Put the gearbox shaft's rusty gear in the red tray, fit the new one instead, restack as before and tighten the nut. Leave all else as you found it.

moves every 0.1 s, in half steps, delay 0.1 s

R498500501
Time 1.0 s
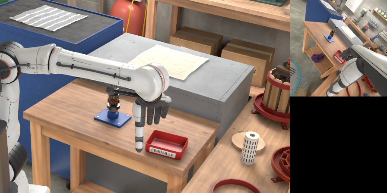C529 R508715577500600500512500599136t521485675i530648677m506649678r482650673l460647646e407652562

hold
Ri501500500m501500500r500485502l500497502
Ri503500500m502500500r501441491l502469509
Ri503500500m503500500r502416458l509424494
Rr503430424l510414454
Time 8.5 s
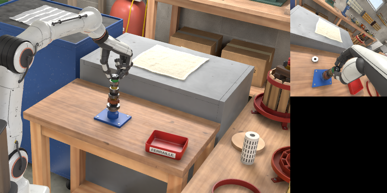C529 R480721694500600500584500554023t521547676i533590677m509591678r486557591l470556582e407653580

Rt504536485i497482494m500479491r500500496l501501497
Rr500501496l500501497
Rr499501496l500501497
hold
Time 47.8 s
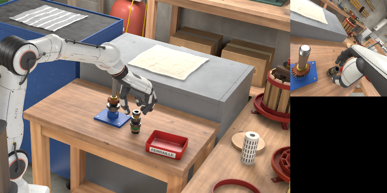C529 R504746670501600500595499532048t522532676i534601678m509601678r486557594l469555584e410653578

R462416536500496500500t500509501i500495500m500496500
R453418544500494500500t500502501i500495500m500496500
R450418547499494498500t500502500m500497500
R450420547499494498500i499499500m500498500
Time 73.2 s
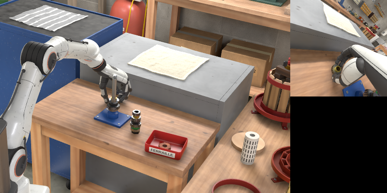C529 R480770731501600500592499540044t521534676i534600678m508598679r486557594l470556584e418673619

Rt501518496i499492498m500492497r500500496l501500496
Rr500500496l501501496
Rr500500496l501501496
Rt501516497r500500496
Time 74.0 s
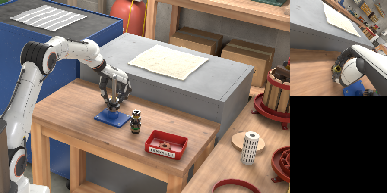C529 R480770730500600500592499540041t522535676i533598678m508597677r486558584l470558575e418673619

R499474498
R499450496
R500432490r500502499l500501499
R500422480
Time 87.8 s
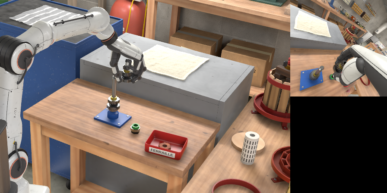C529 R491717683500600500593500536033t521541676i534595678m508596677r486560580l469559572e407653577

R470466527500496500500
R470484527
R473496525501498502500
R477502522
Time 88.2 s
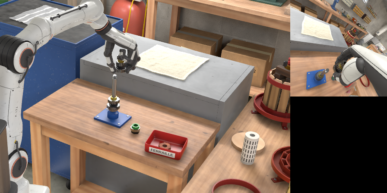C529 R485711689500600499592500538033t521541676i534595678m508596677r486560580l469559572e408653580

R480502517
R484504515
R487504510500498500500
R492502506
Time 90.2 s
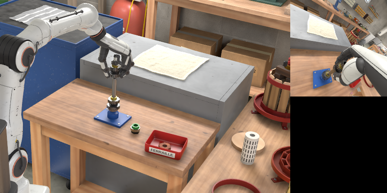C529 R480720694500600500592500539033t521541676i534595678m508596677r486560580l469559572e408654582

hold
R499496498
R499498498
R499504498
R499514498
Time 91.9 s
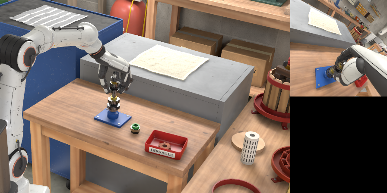C529 R480740694500600499592500539033t521541676i534595678m508596677r486560580l469559572e408654584

R499524498
R499514498
hold
hold
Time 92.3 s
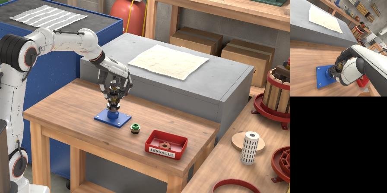C529 R480745694500600500592500539033t521541676i534595677m508596677r486560580l469559572e409654585

Rt505536487m500480492r500501499
Rt503528491i498485496m500485494
Rt501510498i499495499m500495498r500501500
R499498498t500499500i500501500m500501500r500499500
Rt500499500i500501500m500501500
Rt500499500i500502500m500502500
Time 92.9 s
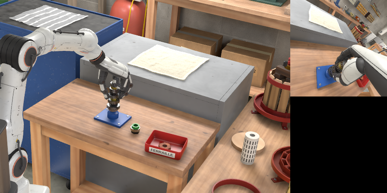C529 R480745694500600500592500539035t521540676i534596678m508597677r486560579l469560572e409654585

Rt500499500i500502500m500502500
Rt500494500i500505500m500505500r500500502l500499502
Rt501492500i500505500m500505500r500499505l501496504
Rt501494500i500503500m500503500r500498510l500499506
Rt501498500i500499500m501499500l502497506
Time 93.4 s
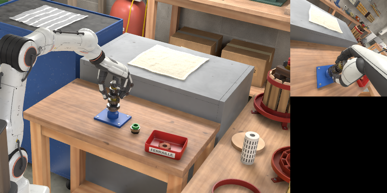C529 R480745694500600500592500539047t521534676i534602678m508602678r486559582l469558574e409654585

Rl501499507
R502494499r500500503l501499506
R502484499r500500503
R499470498r500500503
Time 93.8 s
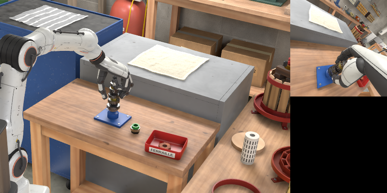C529 R480744694500600500592500539048t521531676i534601678m509601678r486557590l470555582e409654585

R499442498r500500502
R499418498l500500501
R500404497
R500402497
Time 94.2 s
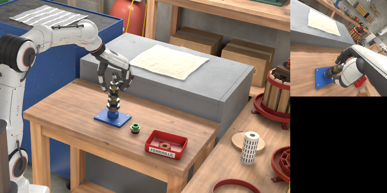C529 R480733694500600500592500539048t521531676i534601678m509601678r486557593l470556584e408654583

R502412493
R509424488t500502500i500498500m500498500
R524444475500502500500t500503500i499499500l501500499
R539464461t501515497i499493499m499493498r500500497l501500497
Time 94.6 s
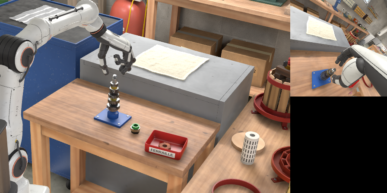C529 R481714693500600500592500539047t522532676i534600678m509601678r486557593l469556585e407654581

R542494459500502500500t500501500i500499500m500499500r500500501l501500500
R539520461500502500500t501511498i500494499m500494499r500500498l500500499
R535554467500504500500t499493502i500503501m500503502r500500502l500500502
R533578468500504500500l500500501
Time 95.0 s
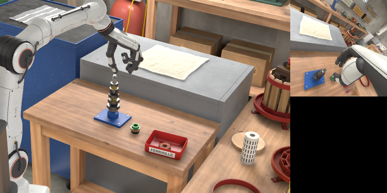C529 R489712685500600500593500538036t522539675i534596677m509596677r486557593l470556584e408653578

R532590469500504500500m500504501
R531594467499506498500
R532598466
R532598469502504499500
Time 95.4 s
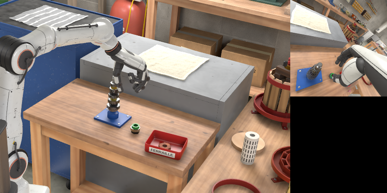C529 R496731678499600500594501535043t521534677i533599678m509599678r486557594l470556585e409653577

R530592470502506499500
R527580473
R519558479
R512536486499502498500
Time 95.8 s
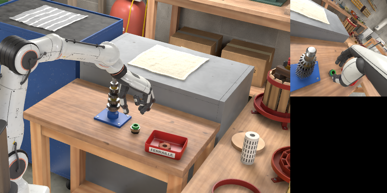C529 R503751672499600500595501532043t521534677i533599678m509599678r486557594l470556585e412654580

R504512495
hold
hold
hold
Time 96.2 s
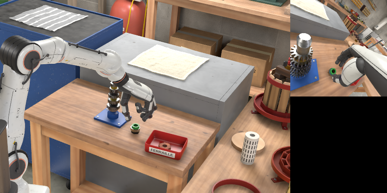C529 R505756670500600500595500531043t521534677i533599678m509599678r486557594l470556585e413654581

hold
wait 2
R497510500
R494524499
R494542499
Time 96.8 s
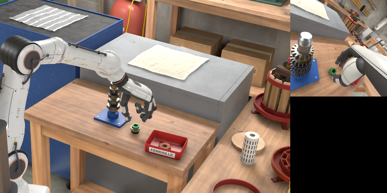C529 R504757670500600500595500531043t521534677i533599678m509599678r486557594l470556585e413654581

R496552498
R498546497
R499528498t500505500i500497500m500497500
R500512500t500507500i500491500m500491500
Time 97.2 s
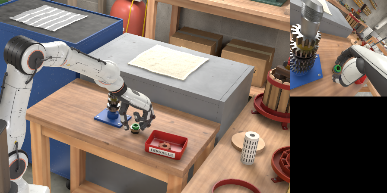C529 R504767670500600499595500531043t521534677i533599678m509599678r486557594l470556585e415655584

R499504498i500489500m500489500
Rt500505500i500494500m500495500
Rt501508498i500497499m500498499l500500499
Rt502525493i499491497m499492496r499500497l500500497
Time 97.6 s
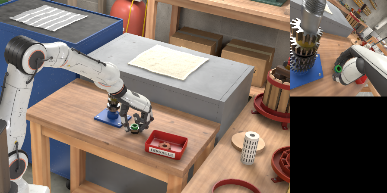C529 R504768670500600500595500531031t521538677i534591679m509591679r486557594l470556585e416655584

Rt504538486i498483494m499484492r500500496l501500496
Rt504540484i497480492m499481491r500500496l501501496
R500498500t505540484i497478492m499480491r500500496l501501496
Rt504540485r500500496l501501496
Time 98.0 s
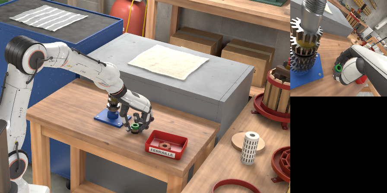C529 R504769670500600500595500531027t521543676i534592678m508591677r486557589l470556580e416655584

Rr500501496
Rm500481492r500501496l500501497
hold
R499496498t504537486i496479493m500482493r499501496l500501497
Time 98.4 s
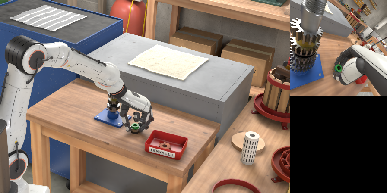C529 R504769670500600500595500531027t521543676i535592678m508591677r486558584l470558576e416655584

R499486498
R497470500t504536487i496480494m499483493r499501497l500501497
R495448504r500502498
R490430507t504535487l500501499
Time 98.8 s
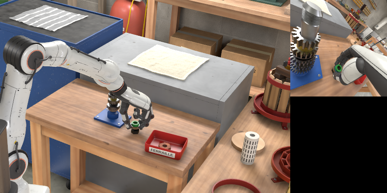C529 R504764670500600500595500531027t521543676i534592678m509591678r486559581l469559573e415655583

R484416515500498500500r500502499
R477410519500496500500t504534488
R472404526500496500500
R469400528500496500500
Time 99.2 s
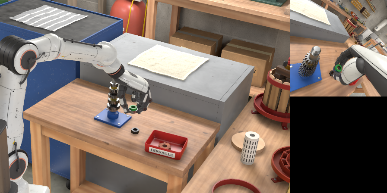C529 R500746674501600500594499533027t521542676i533592678m508591678r486560580l469559572e411653579

R469398528501496502500
R470402527500496503500i497481494m500484494
R473406527498496501500
R473416527500496500500t503533489
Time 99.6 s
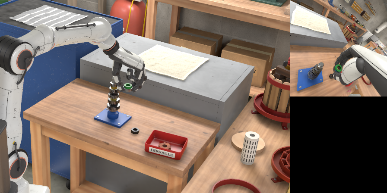C529 R493725680500600500594500535028t521542676i533592678m509591678r486561580l469559572e408653577

R470434527501496502500
R468452531500496503500
R466474535498496501500
R465492533t503532489i498482494m499485494
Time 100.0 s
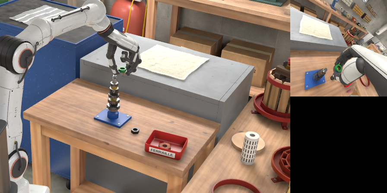C529 R487712687500600500593500538028t521542676i533592678m509591678r486561580l469559572e408653579

R469504528
R478508521503498500500
R485508514t503533488i497481494
R490504507
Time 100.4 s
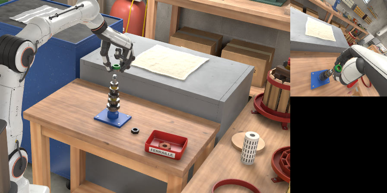C529 R481713693500600500592500539028t521542676i534592678m508591678r486561580l469559572e408654582

hold
Rt503535488i497480494m500484493
hold
hold
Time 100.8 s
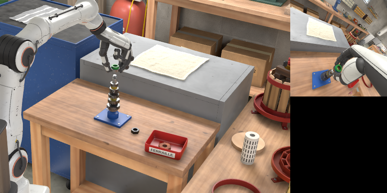C529 R480714694500600500592500539027t521542676i533592678m508591678r486561580l469559572e408654582

hold
Rt503533489i498481494
hold
Rt503532489m500485494
hold
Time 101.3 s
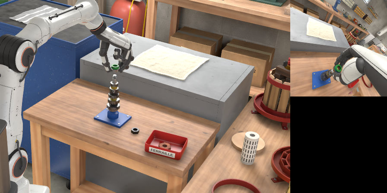C529 R480714694500600500592500539028t521542676i534591678m509591678r486561580l469559572e408654582

hold
R499510498t503531489i497483494m499486494
R500522497
R502526499
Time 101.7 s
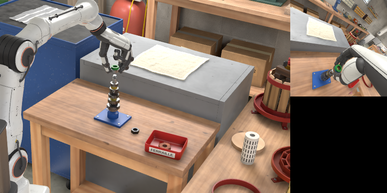C529 R480715694500600500592500539028t521542676i534591678m509591678r486561580l469559572e408654582

R502522499
R499520498t504534488i496481494m500485494
R498518497
R499514498
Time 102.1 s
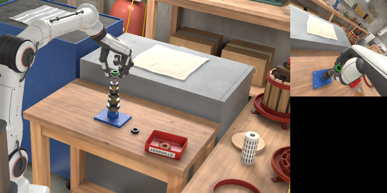C529 R480721694500600500592500539028t521542676i534591678m509591678r486561580l469559572e408654582

R499516498
R499518498
R499514498
R499508498
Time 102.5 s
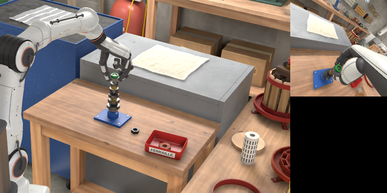C529 R480724694500600500592500539028t521542676i533591678m509591678r486561580l469559572e408654582

hold
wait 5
R499508498
R499516498
R499524498
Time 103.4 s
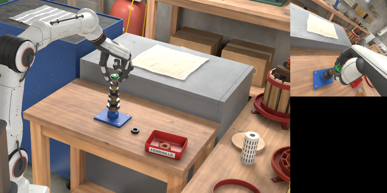C529 R480725694500600501592499539028t521542676i533591678m509591678r486561580l469559572e408654582

R499526498
R499526498
R499522498
R499520498
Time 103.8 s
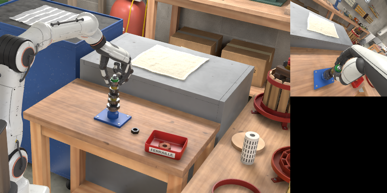C529 R480728694500600501592499539028t521542676i533591678m509591678r486561580l469559572e408654582

Rt504536487i498481494m499483493
hold
R499520498
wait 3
R499510498
R499502498t503527491i498486496m499487495
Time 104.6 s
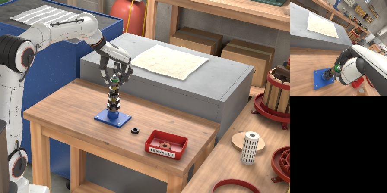C529 R480728694501600501592499539027t521542676i534591678m509590677r486561580l469559572e408654582

R499500498t501509498i499495499m500495499
R499500498t500499500i500501500m500501500
R499500498t500499500i500501500
Rt500499500i500502500m500501500
Rt500498500i500502500m500502500
Rt500495500i500505500m500506500r500499502l500499502
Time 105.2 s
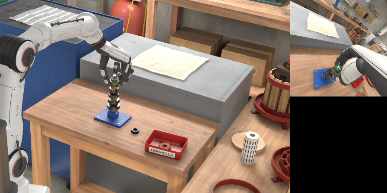C529 R480728694500600500592500539032t521539677i534594678m509593678r486561580l469559572e408654582

Rt500494500i499505500m500507500r500496504l500500504
Rt500496500r500498508l501497507
Rm500501500r500499506l501498504
Rr500500504l501498506
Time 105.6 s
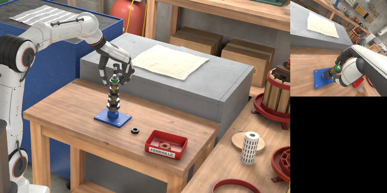C529 R480728694500600500592500539044t521534677i534599678m509600678r486557586l469557578e408654582

R500496500r500500503l501499506
R499486498r500500503l501498504
R499470498r500500503l500500502
R500446497r500500503l500500501
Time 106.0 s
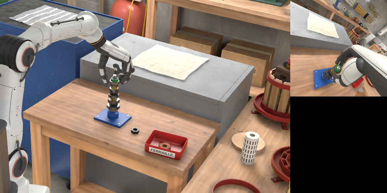C529 R480727694500600500592500539044t521534677i533599678m509599678r486557590l470555584e408654582

R502430496t500501500i500499500r500500503
R509432488
R517444480
R524468475498502501500
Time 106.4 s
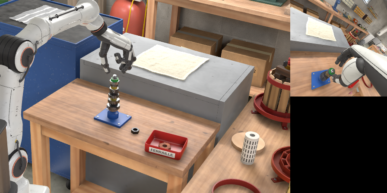C529 R482713693500600501592500539043t521534677i533598678m509599678r486557593l470556585e408654581

R529492471
R529526471500502500500
R527554473
R529574471500504497500
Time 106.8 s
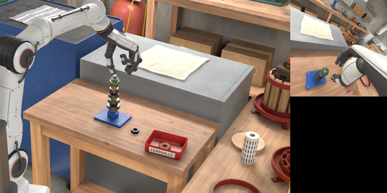C529 R487714687499600500593500538043t521535677i533598678m509599678r486557593l470556585e408653579

R534586465500506497500
R535594464
R537596463500504500500
R534592465502506499500
